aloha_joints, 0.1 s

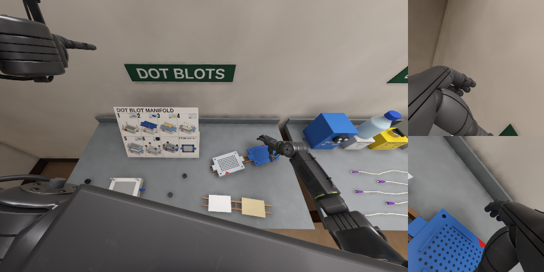R joints 21 33 -33 76 49 -44 -15, 544 -234 65, 0 1 -100, 88 48 0, 81, tips 13 -32 89, 18 110 90, 3 110 91, -11 111 88, -26 105 70. L joints 21 133 -14 142 -127 71 3, 424 432 580, 89 9 -45, 12 -99 4, 81, tips 13 10 103, 18 -89 104, 3 -89 105, -11 -90 102, -24 -88 86. Torso joints 869. Base. Camera 122 16 746, 54 12 -83, 22 -98 0
[0.358, 2.326, -0.236, 2.475, -2.222, 1.231, 0.051, 1.00, 0.013, 0.010, 0.103, 0.018, -0.089, 0.104, 0.003, -0.089, 0.105, -0.011, -0.090, 0.102, -0.024, -0.088, 0.086, 0.371, 0.582, -0.575, 1.328, 0.862, -0.773, -0.266, 1.00, 0.013, -0.032, 0.089, 0.018, 0.110, 0.090, 0.003, 0.110, 0.091, -0.011, 0.111, 0.088, -0.026, 0.105, 0.070, 0.869, 0.000, 0.000, 0.000]

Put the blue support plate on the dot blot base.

[0.359, 2.326, -0.236, 2.475, -2.222, 1.231, 0.051, 1.00, 0.013, 0.010, 0.103, 0.018, -0.089, 0.104, 0.003, -0.089, 0.105, -0.011, -0.090, 0.102, -0.024, -0.088, 0.086, 0.370, 0.578, -0.579, 1.327, 0.840, -0.772, -0.258, 1.00, 0.012, -0.031, 0.089, 0.018, 0.110, 0.090, 0.003, 0.110, 0.091, -0.011, 0.111, 0.088, -0.026, 0.105, 0.070, 0.869, 0.000, 0.000, 0.000]
